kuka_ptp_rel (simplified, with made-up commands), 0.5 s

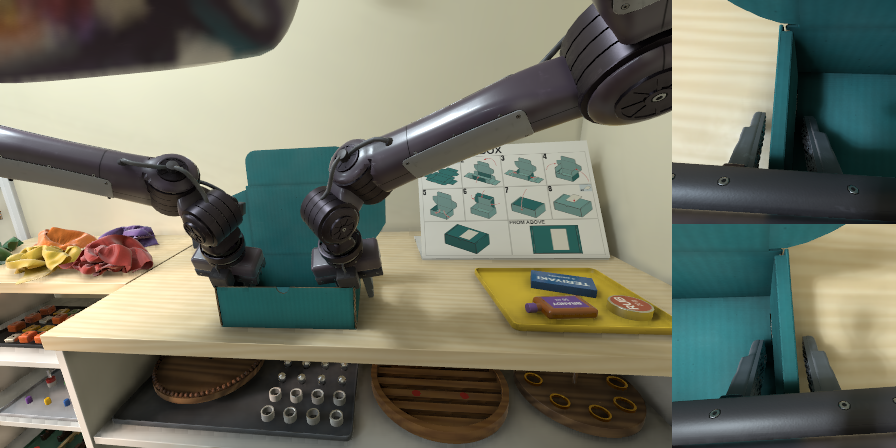R joints 50 33 -91 94 -42 -63 121, 480 -111 25, 52 -13 -84, 2 -99 17, 33. L joints 42 36 -83 96 -36 -66 112, 476 121 25, 52 14 -84, 1 -99 -16, 33. Torso joints 886. Base. Camera -59 -157 304, 95 14 -26, 13 -99 -5

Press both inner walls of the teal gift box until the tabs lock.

R: PTP_REL {A1 0.64, A2 4.07, A3 1.78, A4 5.01, A5 0.29, A6 3.17, A7 0.90}
R: GRIP(78.9)
L: PTP_REL {A1 0.88, A2 3.65, A3 1.43, A4 4.88, A5 -1.35, A6 3.12, A7 2.76}
L: GRIP(50.0)
